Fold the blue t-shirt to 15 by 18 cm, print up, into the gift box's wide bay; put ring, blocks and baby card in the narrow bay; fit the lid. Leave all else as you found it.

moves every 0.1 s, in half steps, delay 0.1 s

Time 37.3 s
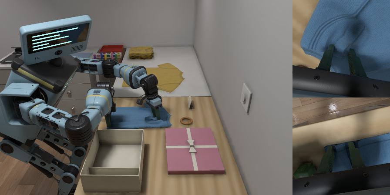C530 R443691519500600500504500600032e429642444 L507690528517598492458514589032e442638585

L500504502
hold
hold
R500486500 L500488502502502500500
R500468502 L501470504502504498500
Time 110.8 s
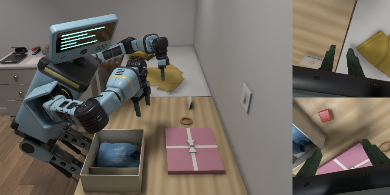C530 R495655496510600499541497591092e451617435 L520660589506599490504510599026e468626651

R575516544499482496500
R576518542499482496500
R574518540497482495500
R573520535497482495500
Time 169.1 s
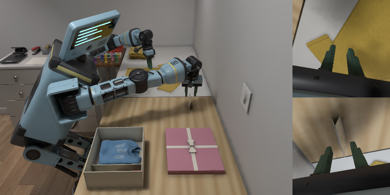C530 R559677562502598521400500506039e486632524 L501660633509599492473510596026e432626676

R500526502e509520483
R500520500e506514487
R500510502
hold
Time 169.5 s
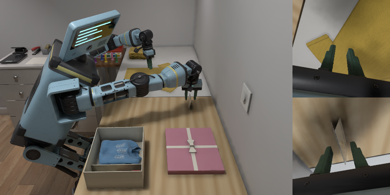C530 R559682563502598521400500506039e487635521 L501660633509599492473510596026e432626676

hold
R500500498500500500497
hold
R500500500500500500497
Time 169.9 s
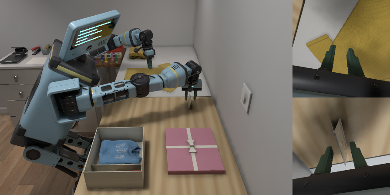C530 R559682563502598521400500506036e487635521 L501660633509599492473510596026e432626676

hold
R500500500500500500497
hold
R500500500500500500497
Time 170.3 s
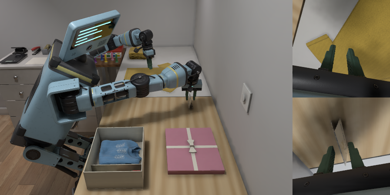C530 R559682563502598521400500506030e487635521 L501660633509599492473510596026e432626676

hold
R500500500500500500497
hold
R500500500500500500497
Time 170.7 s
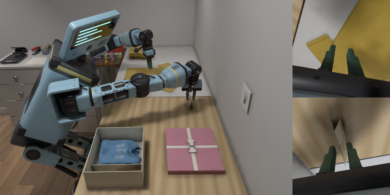C530 R559682563502598521400500506024e487635521 L501660633509599492473510596026e432626676

hold
R500500500500500500497
hold
R500500500500500500497
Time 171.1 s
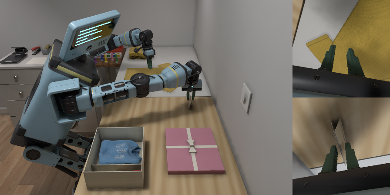C530 R559682563502598521400500506018e487635521 L501660633509599492473510596026e432626676

hold
R500500500500500500497
hold
R500500500500500500497
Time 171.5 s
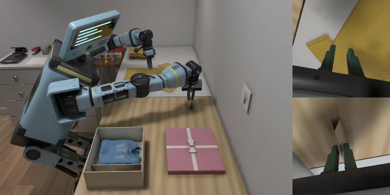C530 R559682563502598521400500506012e487635521 L501660633509599492473510596026e432626676

hold
R500500500500500500497
hold
hold
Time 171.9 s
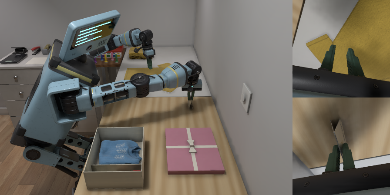C530 R559682563502598521400500506008e487635521 L501660633509599492473510596026e432626676

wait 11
R498490498
R497480495
R494470491
R492466488500498502500
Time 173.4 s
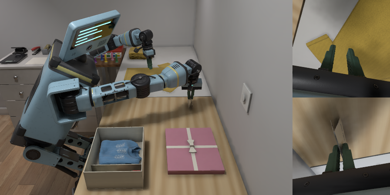C530 R558678562502598521400501506008e489634516 L501660633509599492473510596026e432626676

R490464486
R490464486
R489464482
R489466482
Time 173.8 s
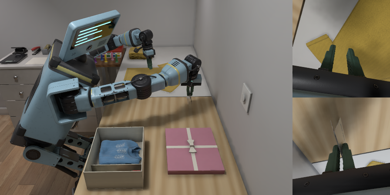C530 R556670558501598520400500506008e490632510 L501660633509599492473510596026e432626676

R491474484
R494482489
R495492495
hold
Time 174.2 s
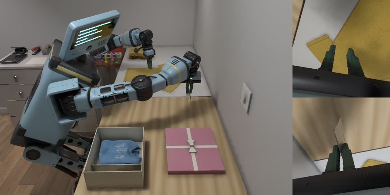C530 R555666556501598520400500505008e490631505 L501660633509599492473510596026e432626676

hold
hold
R495492481502506500500
R487484459502512500500e504500432
R477478435500516500500e499500404
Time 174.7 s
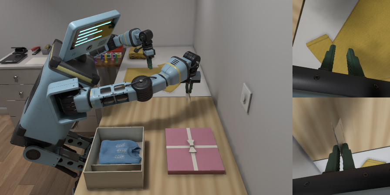C530 R554665553501598521400499509008e491631498 L501660633509599492473510596026e432627676

R469474423500518500500e494502395
R466472417500522500500
R464474416500522500500
R464474418502522500500
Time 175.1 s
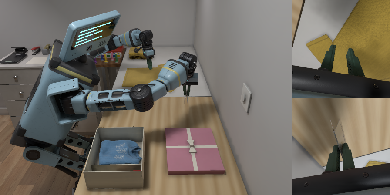C530 R547660536505598520403500523008e489632475 L501660633509599492473510596026e432627676

R459480420500522502500
R457484421500522502500
R457486423500524500500
R455490421500524500500e456500419
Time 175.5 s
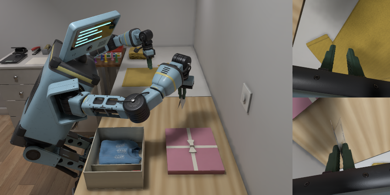C530 R538656519509598520408500539008e482633457 L501660633509599492473510596026e432627676

R453490423500524502500
R451490424500524502500
R448494426500524502500
R447494423500524500500
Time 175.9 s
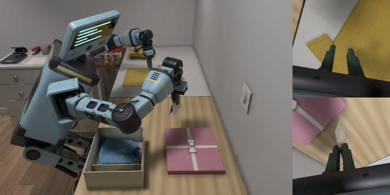C530 R528654502512598518417500555008e471633441 L501660633509599492473510596026e432627676

R444492425500524500500
R442494427500524502500
R442496429500526502500
R440496428502526502500
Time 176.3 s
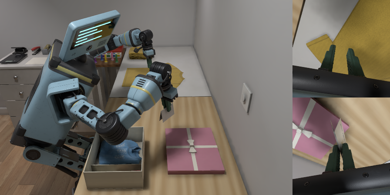C530 R516652486515598515429500570008e458635428 L501660633509599492473510596026e432627676

R438496428502524502500
R437498430500524500500
R437498434500526500500
R437498434500526502500
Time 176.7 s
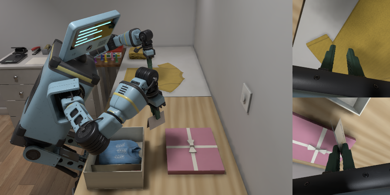C530 R502652471518598513443500582008e440635418 L501660633509599492473510596026e432627676

R437500432500526502500
R436502428500526502500e409510474
R434502427500526502500e410512482
R431502429500528500500e402506489
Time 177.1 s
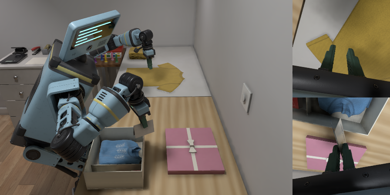C530 R488652455519598509461499592008e420637413 L501660633509599492473510596026e432626676

R431504431500528500500e391490495
R428504434500526502500e384474504
R427504440500524502500e378458515
R426504448500524500500e382466524
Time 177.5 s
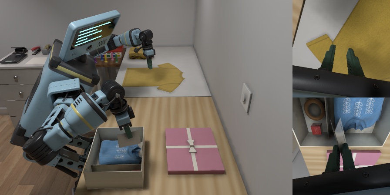C530 R473653441520598505480499598008e395632413 L501660633509599492473510596026e432627676

R422504458498522500500
R420510468500522502500
R423516476500520500500
R436520484500514500500e430522530
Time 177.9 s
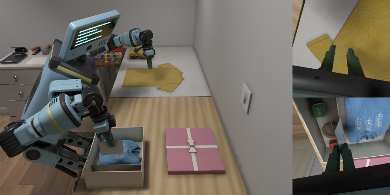C530 R457655432521598501497499600008e373631420 L501660633509599492473510596026e432627676

R455518490500508500500
R479512494
hold
R500500500500500502500
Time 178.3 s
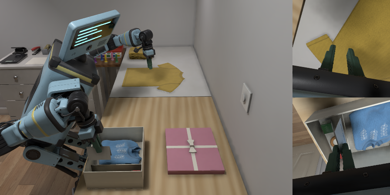C530 R448658430522598500502499600008e366634423 L501660633509599492473510596026e432626676

hold
hold
R504506499
R507512497
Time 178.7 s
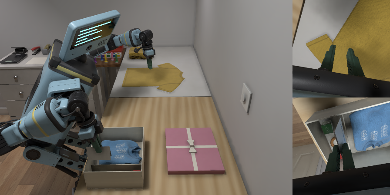C530 R449658430521598500502500600008e367634423 L501660633509599492473510596026e432626676

R507518497
R505524497
R502526498
R500528500
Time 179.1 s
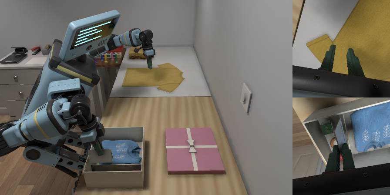C530 R450662430521598500502500600008e366635423 L501660633509599492473510596026e432626676

R500528500e495512503
R500528500e493514503
R498528500e493508505
R498528500e493508505
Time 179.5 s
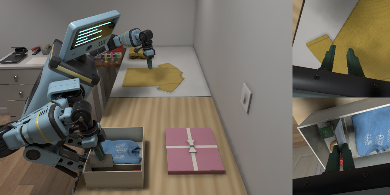C530 R450669430521598500503500600008e365637424 L501660633509599492473510596026e432626676

R496528501e495510505
R496526501e495508505
R498520500e491506505
R498514500e495504503
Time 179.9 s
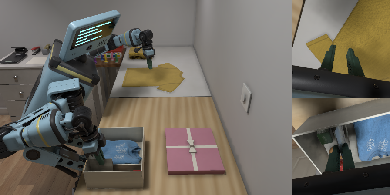C530 R449674430521598500503500600008e363639425 L501660633509599492473510596026e432627676

R498508500e500502502
hold
hold
hold
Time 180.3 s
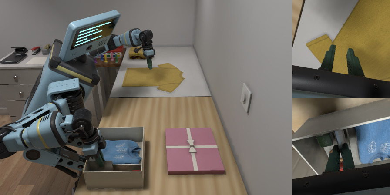C530 R449676430521598500503500600008e363639425 L501660633509599492473510596026e432627676

hold
R500502500
R498504500
R498506502498500500500
R498508502
R500508500
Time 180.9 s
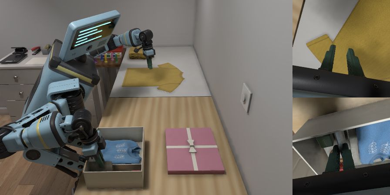C530 R449677430521598499503501600008e362640425 L501660633509599492473510596026e432627676

R500506500
R500506500
R500508500
R500508500
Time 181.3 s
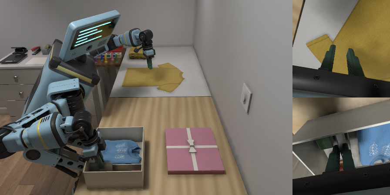C530 R449678430521598499503500600008e362640426 L501660633509599492473510596026e432627676

R500508500
R500506500
R500506502
R500508502
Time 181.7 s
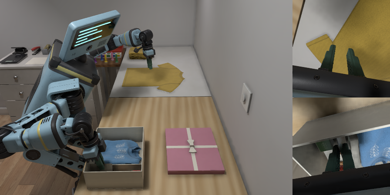C530 R449680430521598499503501600008e362640426 L501660633509599492473510596026e432627676

R500508500
R500506498
R500506500
R500504500
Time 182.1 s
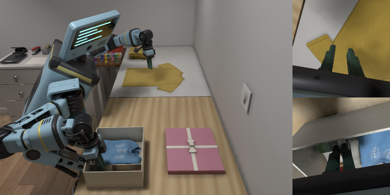C530 R449681430521598499503500600008e361640426 L501660633509599492473510596026e432627676

R500500500
hold
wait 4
R498500500500500500507
hold
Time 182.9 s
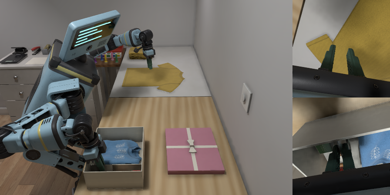C530 R449681430521598499503501600008e361640426 L501660633509599492473510596026e432627676

hold
hold
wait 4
R500490500
R500476500
